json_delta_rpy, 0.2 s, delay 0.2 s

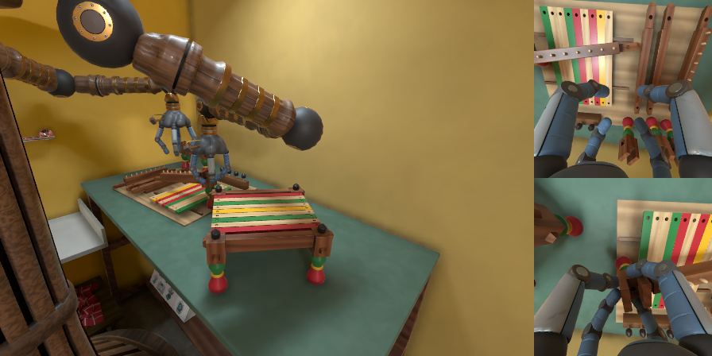R 530 -183 133, 0 -1 -100, 87 50 -1, 34, tips 0 -20 170, 33 -12 176, 0 34 177, -15 -1 169. L 670 68 186, -2 -4 -100, -52 86 -2, 74, tips 0 48 179, 47 1 178, -1 -46 178, -47 -1 179. Base. Camera -311 -667 517, 89 27 -37, 31 -95 3

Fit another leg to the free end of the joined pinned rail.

{"right": {"grip": 0.10, "index": {"index_x": 0.0, "index_y": 1.3, "index_z": 0.0}, "middle": {"middle_x": -0.7, "middle_y": -1.1, "middle_z": -1.0}, "ring": {"ring_x": -1.2, "ring_y": -0.3, "ring_z": 0.4}}, "left": {"position": {"x": 47.5, "y": 28.2, "z": 2.7}, "rotation": {"roll": 0.3, "pitch": 0.0, "yaw": -1.4}, "grip": 0.39}}
